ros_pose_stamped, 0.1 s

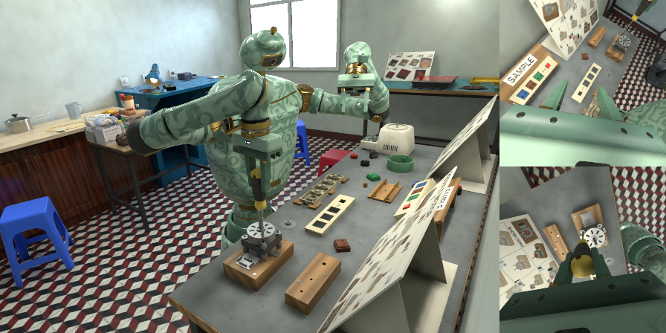R 469 -369 259, 0 -1 -100, -100 -2 0, 32. L 436 93 326, 33 -58 -75, -87 -49 0, 56. Base. Camera 954 -807 581, -70 60 -39, 67 73 -8
right_pose: {position: {x: 0.4686, y: -0.3691, z: 0.2592}, orientation: {x: 0.714, y: -0.701, z: 0.007, w: 0.004}}
right_gripper: {position: 0.0323}
left_pose: {position: {x: 0.4355, y: 0.0929, z: 0.3263}, orientation: {x: 0.808, y: -0.470, z: 0.308, w: 0.178}}
left_gripper: {position: 0.0558}
base: {forward: 0.0000, left: 0.0000, turn_left: 0.000}

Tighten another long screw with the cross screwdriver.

right_pose: {position: {x: 0.4685, y: -0.3699, z: 0.2538}, orientation: {x: 0.512, y: -0.859, z: 0.006, w: 0.001}}
right_gripper: {position: 0.0224}
left_pose: {position: {x: 0.4362, y: 0.0920, z: 0.3261}, orientation: {x: 0.808, y: -0.470, z: 0.307, w: 0.178}}
